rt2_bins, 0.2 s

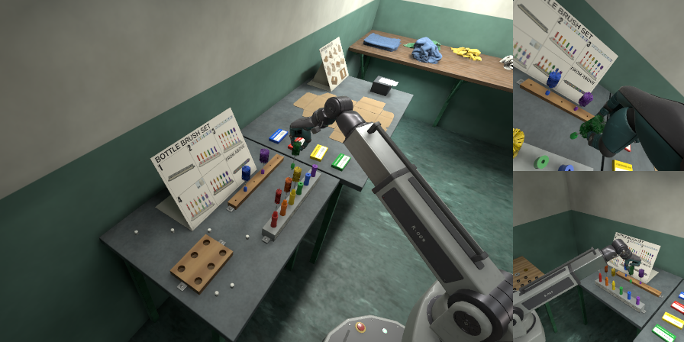R 698 -243 234, 1 -1 -100, 99 -13 1, 5, tips 15 28 122, 16 65 123, 7 32 72, -8 28 65, -17 31 57. Base. Camera 353 583 874, 39 -64 -66, -82 -57 6

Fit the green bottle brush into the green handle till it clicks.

0 105 139 133 128 128 128 255 128 128 128 128 128 128 128 129 127 128 129 127 128 128 128 128 128 128
